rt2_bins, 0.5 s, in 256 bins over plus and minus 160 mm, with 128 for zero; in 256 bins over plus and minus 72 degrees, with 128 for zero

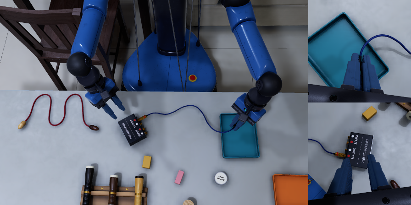R 573 -110 138, 32 42 -85, 82 -57 3, 30. L 559 308 67, 31 -28 -91, -66 -75 1, 8. Camera 936 137 1151, -37 -11 -92, -12 99 -7

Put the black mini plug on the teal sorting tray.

0 128 128 128 128 128 128 173 150 166 117 127 127 118 255
